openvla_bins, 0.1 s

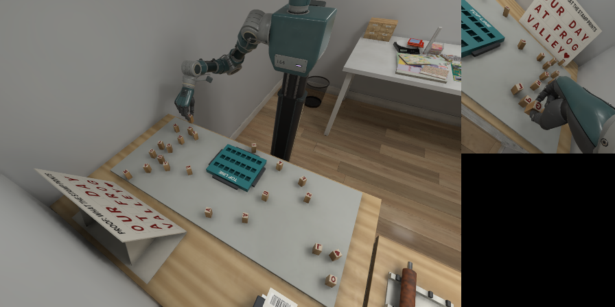R -201 -184 1054, 4 68 73, -41 68 -61, 5, tips 15 33 124, 16 63 125, 6 44 71, -10 40 62, -21 39 56. Base. Camera 1572, -4 -67 -74

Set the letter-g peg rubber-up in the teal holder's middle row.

144 138 115 129 130 129 0 128 128 128 128 128 128 128 128 127 128 128 127 128 128 128 128 128 128
